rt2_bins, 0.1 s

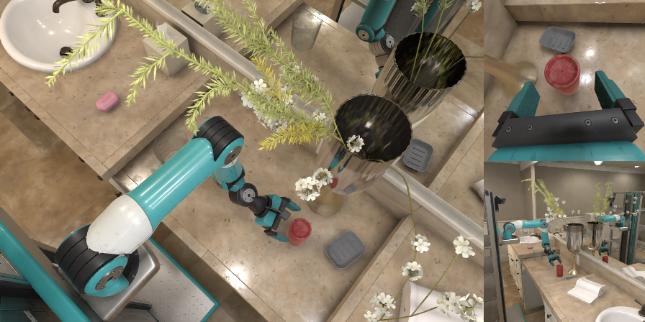R 645 -327 132, 26 -77 -58, -95 -32 0, 94. Camera 342 -399 1269, 29 26 -92, 66 -75 0

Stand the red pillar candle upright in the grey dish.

0 128 128 128 128 128 128 0
